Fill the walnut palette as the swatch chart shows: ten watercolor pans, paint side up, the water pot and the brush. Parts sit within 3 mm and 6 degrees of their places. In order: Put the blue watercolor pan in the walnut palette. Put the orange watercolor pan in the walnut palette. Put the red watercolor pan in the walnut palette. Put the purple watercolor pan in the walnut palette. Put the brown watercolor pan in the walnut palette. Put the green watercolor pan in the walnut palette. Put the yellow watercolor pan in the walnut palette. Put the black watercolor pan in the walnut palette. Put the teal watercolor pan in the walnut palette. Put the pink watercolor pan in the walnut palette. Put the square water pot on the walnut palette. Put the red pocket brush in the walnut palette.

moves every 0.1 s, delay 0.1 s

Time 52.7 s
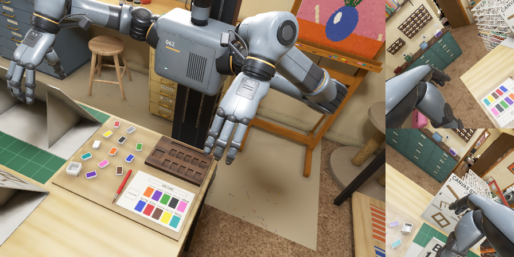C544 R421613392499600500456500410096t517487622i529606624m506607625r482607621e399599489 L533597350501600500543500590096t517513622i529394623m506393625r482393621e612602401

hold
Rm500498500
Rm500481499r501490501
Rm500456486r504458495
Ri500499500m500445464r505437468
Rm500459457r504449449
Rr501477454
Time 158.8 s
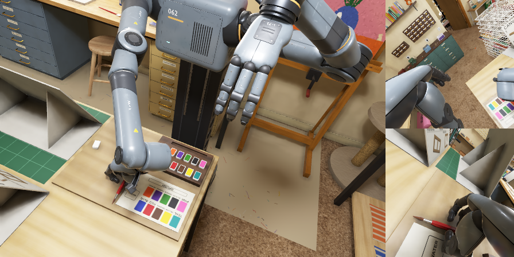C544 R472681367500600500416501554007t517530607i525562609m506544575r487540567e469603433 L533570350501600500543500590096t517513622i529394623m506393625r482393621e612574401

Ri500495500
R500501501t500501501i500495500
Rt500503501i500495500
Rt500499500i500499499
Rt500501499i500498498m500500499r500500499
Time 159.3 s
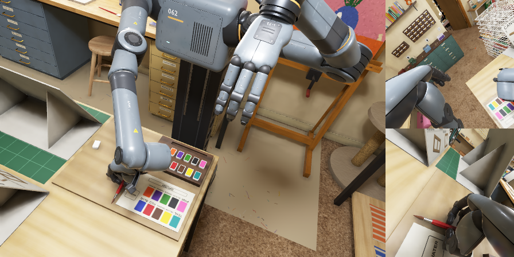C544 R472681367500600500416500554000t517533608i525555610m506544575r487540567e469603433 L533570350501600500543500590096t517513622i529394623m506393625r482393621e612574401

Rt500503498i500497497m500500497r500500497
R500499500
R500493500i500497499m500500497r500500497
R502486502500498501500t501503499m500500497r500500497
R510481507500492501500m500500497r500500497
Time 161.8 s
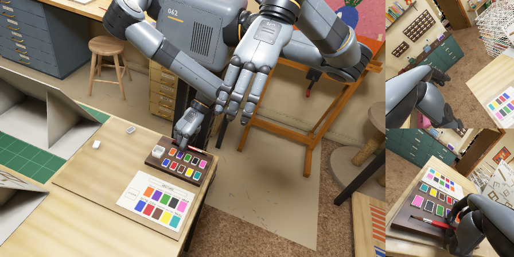C544 R519675404495599490437489423000t517534607i525554609m506544565r487542558e466579431 L533570350501600500543500590096t517513622i529394623m506393625r482393621e612574401

R500502500500501500500
R500504499
R499504499
R499503500
R500503500499500500500
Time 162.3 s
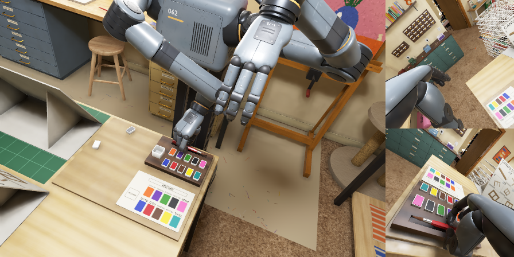C544 R519676404495599490437489423000t517534607i525554609m506544565r487542558e467580431 L533570350501600500543500590096t517513622i529394623m506393625r482393621e612574401

hold
hold
hold
hold
Rt501502500i500498499
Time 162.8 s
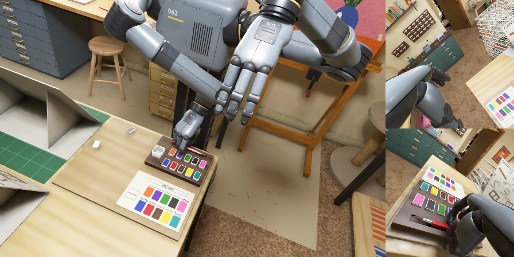C544 R519677404495599489437488424000t517534607i525554609m506544565r487542558e467580431 L533570350501600500543500590096t517513622i529394623m506393625r482393621e612574401

Rt500501500i500499500
Rt500499500i500501500
Rt500498500i500502500
Rt500497500i500503500
Rt500497500i500503500
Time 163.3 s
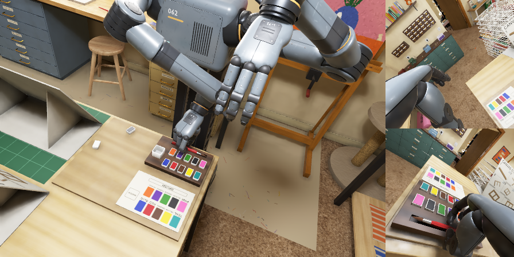C544 R519677404495599489437488424001t517532607i525555609m506544565r487542558e467580431 L533570350501600500543500590096t517513622i529394623m506393625r482393621e612574401

Rt500494500i501507500m500499504r500499503
Rt500494500m500500506r500499505
Rm500499507r500499506
Ri500503500m500500506r500499505
R500499500t500500501
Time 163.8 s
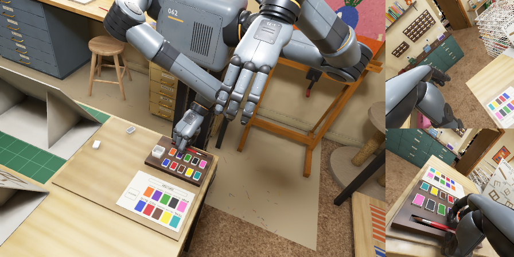C544 R519676404495599489437488424010t517526607i525562609m506543571r487541564e467580431 L533570350501600500543500590096t517513622i529394623m506393625r482393621e612574401

R500495500t500501501r500500502
R500489500502500499500t500503500
R499484500506500497500t500503500i500499500m500500501r500500501
R499482500508500496500t500503500
R499482499507500497500t500502500
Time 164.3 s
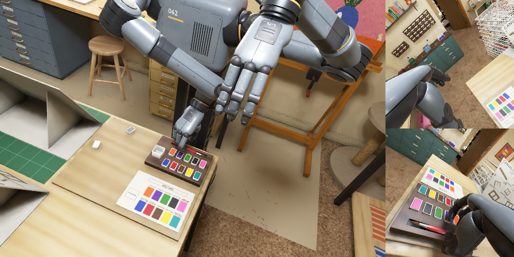C544 R519671404497600494436494423008t517528608i525563609m506543575r487540566e464578431 L533570350501600500543500590096t517513622i529394623m506393625r482393621e612574401

R500486499505500498500
R500493500
hold
hold
hold
R498487501t500494500i501506500
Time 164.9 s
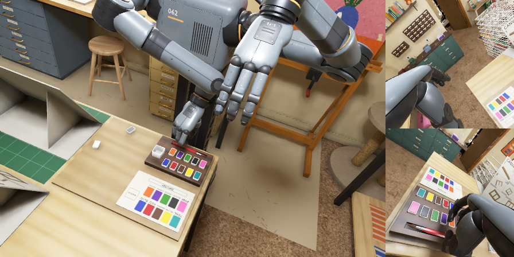C544 R519667404500600500436500423007t517530608i525562609m506543575r487540567e460575432 L533570350501600500543500590096t517513622i529394623m506393625r482393621e612574401

R495473502t500488500i501512500
R488462505t500486502i501516502
R480458508t500483510i501517510e471476513
R472459511t500484514i501517515
R466463513t500484512
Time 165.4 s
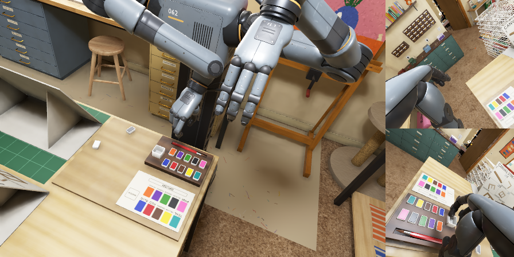C544 R514652406500600500436500423030t517515611i527579613m506543575r487540567e451566435 L533570350500600500543500590096t517513622i529394623m506393625r482393621e612574401

R462466513
R460469514i500503501
R462474514
R466479513t500499500
R474485510i500501500
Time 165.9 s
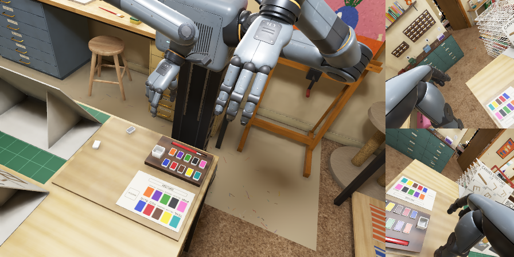C544 R494634413500600500436500423052t517499624i528593625m506543575r487540567e430554450 L533570350500600500543500590096t517513622i529394623m506393625r482393621e612574401

R482489507
R491495503
hold
R500500500
hold
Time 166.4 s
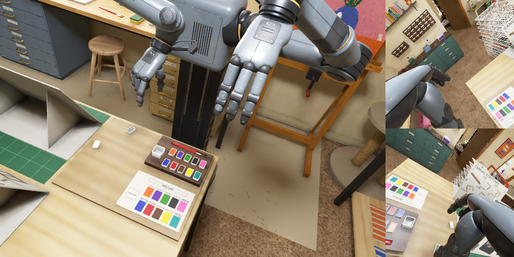C544 R486629416500600500436500423053t517498624i528594625m506543575r487540567e421552459 L533570350501600500543500590096t517513622i529394623m506393625r482393621e612574401

hold
hold
hold
hold
hold
